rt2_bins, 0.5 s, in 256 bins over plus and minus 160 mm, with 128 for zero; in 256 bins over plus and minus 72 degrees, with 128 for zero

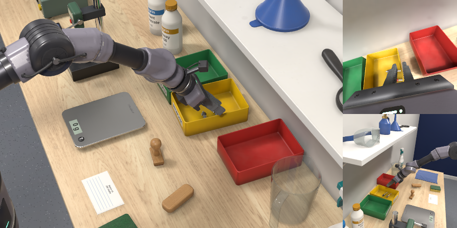R 535 574 93, 50 40 -77, 63 -78 0, 19. Camera 866 -547 1231, -28 65 -71, 93 36 -3

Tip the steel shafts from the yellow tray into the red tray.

0 141 138 86 128 128 128 211
